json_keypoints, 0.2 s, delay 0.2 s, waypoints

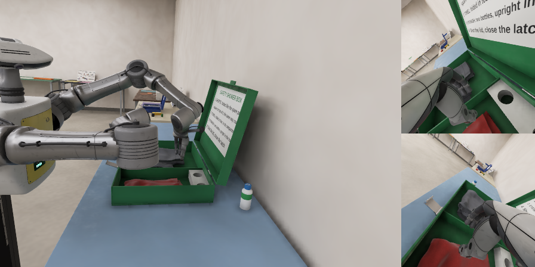R 440 148 153, 1 4 -100, 8 100 4, 49, tips 13 18 134, 25 84 135, 7 84 135, -12 84 132. L 642 182 154, 1 4 -100, -7 -100 -4, 45, tips 14 -21 134, 25 -81 135, 6 -81 135, -11 -82 132. Base. Camera 504 -874 557, 19 95 -26, 98 -18 8
{"right": {"points": [439.6, 144.0, 273.3, 437.7, 113.8, 152.1, 442.9, 183.0, 154.6], "thumb": [13.2, 18.2, 134.1], "index": [24.9, 83.7, 135.2], "middle": [6.6, 83.9, 135.4], "ring": [-11.7, 84.3, 131.6]}, "left": {"points": [640.7, 177.4, 274.2, 640.1, 149.9, 153.1, 644.4, 214.3, 155.6], "thumb": [13.6, -20.5, 134.1], "index": [24.9, -81.2, 135.5], "middle": [6.3, -81.3, 135.1], "ring": [-11.5, -82.1, 131.7]}, "base": [0.0, 0.0, 0.000]}

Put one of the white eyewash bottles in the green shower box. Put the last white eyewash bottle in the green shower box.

{"right": {"points": [444.8, 143.1, 271.1, 442.1, 113.0, 149.9, 447.2, 182.3, 152.5], "thumb": [13.8, 18.5, 134.2], "index": [24.9, 83.1, 135.2], "middle": [6.6, 83.2, 135.4], "ring": [-11.6, 83.7, 131.7]}, "left": {"points": [645.8, 177.7, 270.0, 644.3, 149.2, 149.0, 648.5, 213.7, 151.0], "thumb": [14.1, -20.2, 134.2], "index": [24.8, -81.3, 135.5], "middle": [6.4, -80.7, 135.1], "ring": [-11.4, -82.2, 131.7]}, "base": [28.5, 0.0, 0.000]}
